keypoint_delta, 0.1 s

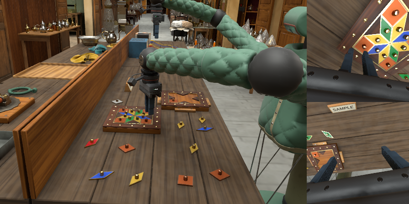R 20 187 1621, 0 100 0, -7 0 100, 110. L -3 415 1020, 0 100 0, -40 0 91, 22. Base. Camera 1318, 1 35 94, 100 -3 0

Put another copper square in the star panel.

R500500500 L478499451496500499502500501 B500500500
